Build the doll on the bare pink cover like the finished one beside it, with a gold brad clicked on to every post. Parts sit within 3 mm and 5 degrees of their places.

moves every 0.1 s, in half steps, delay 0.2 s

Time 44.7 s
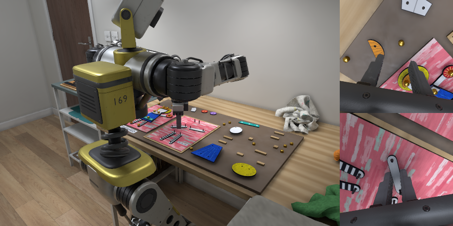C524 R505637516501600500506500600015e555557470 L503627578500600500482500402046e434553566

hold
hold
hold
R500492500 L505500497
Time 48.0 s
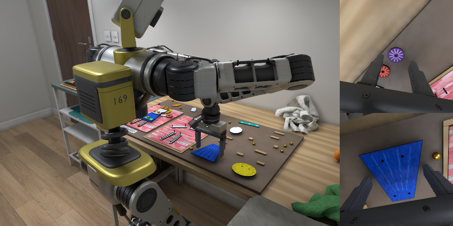C524 R533636459500600500424500565094e583549417 L552630556500600500482500402046e482559544

hold
hold
R500500500500500500483
hold
hold
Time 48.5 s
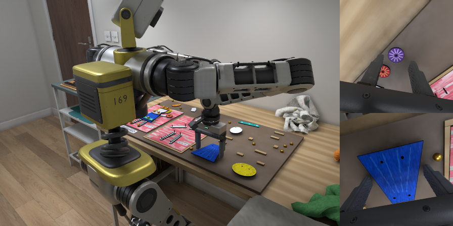C524 R533637459500600500424500565094e583551417 L552630556500600500482500402046e482559544

hold
R500494500
R500484500
R498474502
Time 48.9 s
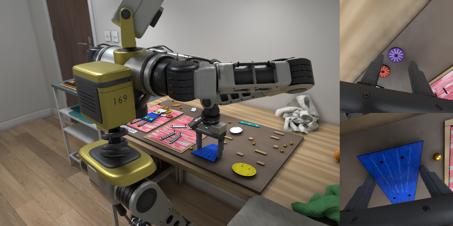C524 R533637459500600500424500565082e583551417 L552630556500600500482500402046e482559544

R496468509
R487468525
R473472548
R463480571
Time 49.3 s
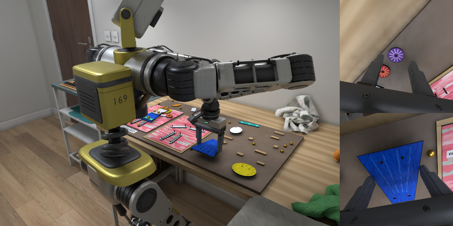C524 R532630462500600500424500565082e582547419 L552630556500600500482500402046e482559544

R454488585
R451496589
R449498592e459506602
R449502592e454506595
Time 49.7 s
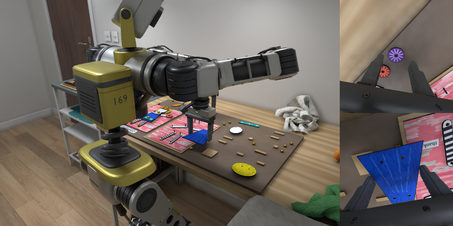C524 R524627476500600499424500565082e579546434 L552630556500600500482500402046e482559544

R451506591
R457510580
R464512566
R474512546502498500500
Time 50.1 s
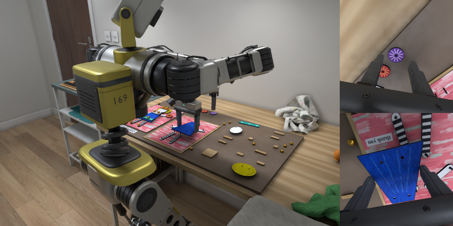C524 R513628496500600499424500566082e570548455 L552630556500600500482500402046e482559544

R487508525
R496504511
hold
hold
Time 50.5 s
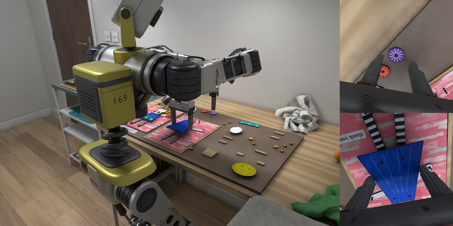C524 R508630504500600500424500565082e563551463 L551630556500600500482500402046e482559544

hold
R500502500
R500506500 L500502502
R500510500502500500500 L500512502500502500500
R500510500 L500522500
R500510500 L498532498
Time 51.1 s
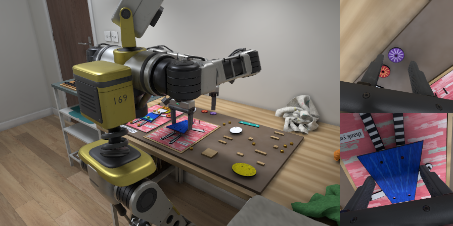C524 R508631504500600500424500565082e563552463 L552630556500600500482500402046e482559544

R500510500 L498536498
R500508500 L500530500
R500506500 L502520500
L500510500
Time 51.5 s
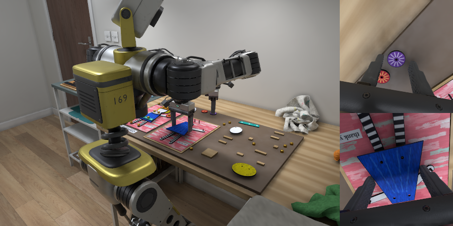C524 R508633504500600501424500565082e563553463 L551636556500600500481500402046e483563543

hold
hold
R500506500
R500510500
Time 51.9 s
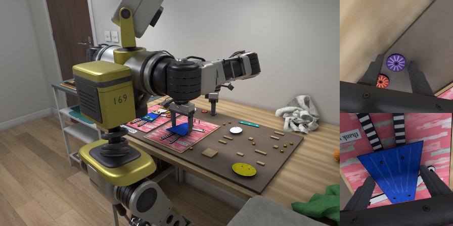C524 R508634504500600501424500565082e563554464 L551638556500600500481500402046e483564542

R500512500
R502510500
hold
R500502500500500500510 L500504500500500500483
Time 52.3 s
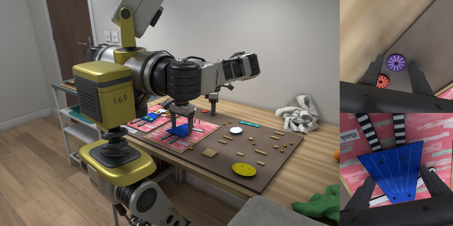C524 R508636504500600501424500565082e562555464 L551638556500600500481500402046e483564542

R500502500500500500506
hold
hold
R502500500
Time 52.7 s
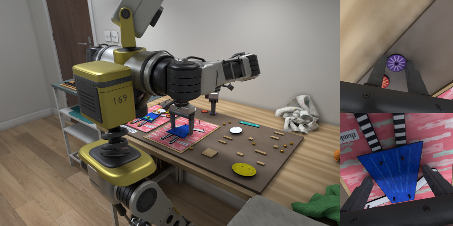C524 R508636504500600501424499565088e562555464 L551638556500600500481500402034e483564542

R502492500
R500482500
R500470502
R500466500500502498500 L500500500
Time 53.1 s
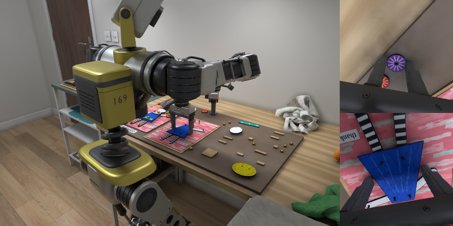C524 R509636504500600501424499565088e563555463 L551638556500600500481500402034e483564542

R504470497500506500500 L500490500
R509478492498512500500 L498476500
R522486479500528500500 L493462497500502500500
R534492467500546500503 L486456491500504500500
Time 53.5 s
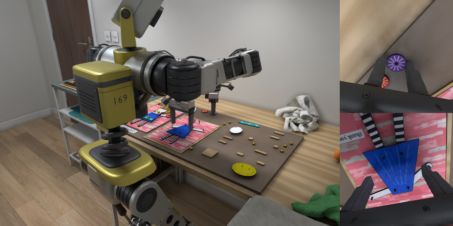C524 R509629504500600501426499567088e564551462 L551637556500600500481500402034e482563543

R544496456500562500500 L464460474500508500500
R549500449500570500500e538486445 L441470459500514500500e442466555
R548500445500572500500 L422482446498518500500e433466552
R548500445498572500500 L412490436498520502500
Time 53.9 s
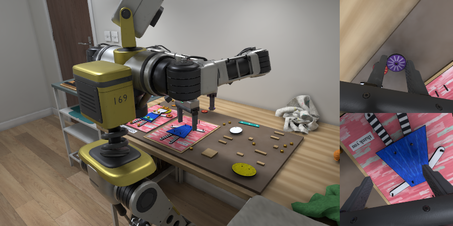C524 R516627498501600501450499586091e569550455 L548629553500600500477501403034e477558549

R548500445498574500500 L409496433498522502500
R546502444500574500503 L407500435498522502500
R544500442500572500500 L407502435498522500500
R544500442498572500500 L407502435500522500500e453486520
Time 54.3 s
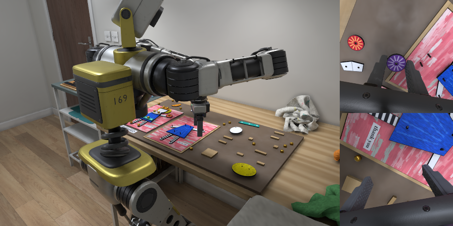C524 R526627486501600500502500600091e577548441 L530627540501600500463501407034e463553559

R544500442498574500500 L409506434500522502500
R541500441500574500500 L414510438498520502500
R539502439500572500500e505498413 L426512447498518502500
R539502439500572500500 L443512460500514500500
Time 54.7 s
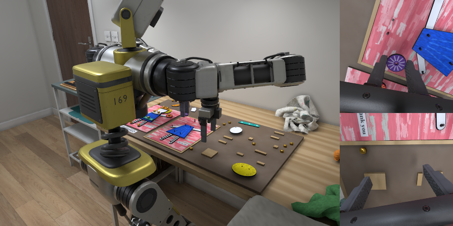C524 R536627474500600500553500585094e582550423 L511627526501600501449501414034e452551563

R539500439500574500500 L464512474500508500500
R536500438498574500500 L481508487
R535500438498572500500
R532500436498572500500
